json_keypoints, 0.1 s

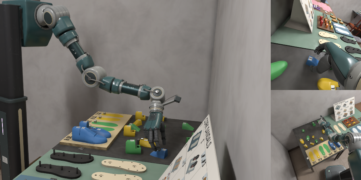R 122 -739 50, 3 -30 -95, -100 -9 -1, 55, tips 15 13 124, 23 82 125, 6 83 125, -10 40 66, -21 39 59. Base. Camera -818 -1234 511, 81 55 -21, 57 -82 4
{"arm": {"points": [118.6, -702.3, 164.4, 159.5, -735.3, 50.3, 85.1, -741.7, 49.9], "thumb": [14.8, 12.9, 124.4], "index": [23.4, 82.3, 125.3], "middle": [6.0, 83.0, 125.4], "ring": [-10.1, 40.2, 65.9], "little": [-21.5, 38.7, 59.2]}, "base": [0.0, 0.0, 0.000]}

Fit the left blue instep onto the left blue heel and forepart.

{"arm": {"points": [118.7, -702.9, 140.1, 158.6, -736.1, 26.0, 86.4, -742.3, 25.6], "thumb": [14.8, 11.9, 124.4], "index": [23.4, 81.3, 125.3], "middle": [6.0, 81.0, 125.4], "ring": [-10.1, 40.2, 65.6], "little": [-20.6, 38.8, 58.9]}}
